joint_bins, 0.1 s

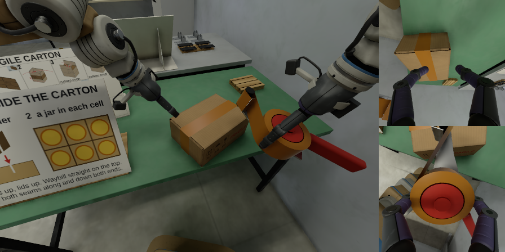R joints 136 30 -105 111 -68 33 -136, 377 -156 218, 8 22 -97, 68 -72 -11, 99, tips 0 -58 146, 0 58 147. L joints 118 33 -92 111 -70 2 41, 463 134 188, 39 -30 -87, 66 75 4, 56, tips 0 37 146, 0 -36 147. Torso joints 377. Base. Camera 115 12 486, 68 11 -72, 16 -99 0

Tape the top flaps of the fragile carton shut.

134 123 113 127 128 133 122 171 128 128 128 128 128 128 126 130 129 137 130 125 135 112 128 128 128 128 128 128 128 128 128 128
